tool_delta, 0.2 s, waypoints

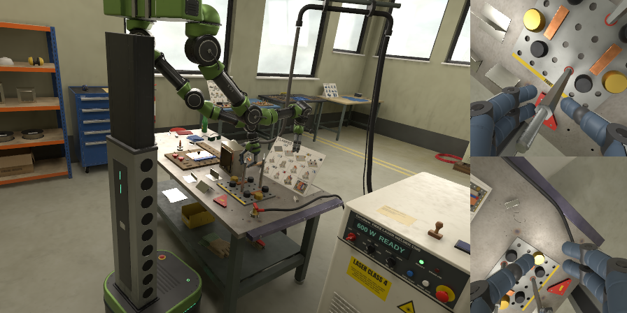R 397 524 1546, -4 96 -28, -14 -29 -95, 30, tips 0 -24 145, 12 23 146, -12 23 147. L 129 658 1590, -27 95 12, 87 30 -39, 26, tips 0 22 145, 12 -21 147, -12 -21 147. Base. Camera 1617, 4 36 93, 100 -10 0

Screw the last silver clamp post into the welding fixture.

R500500500500500500499t500500500i500500500m500500500 L501501499499490464501i500499500m500499500 B500500500
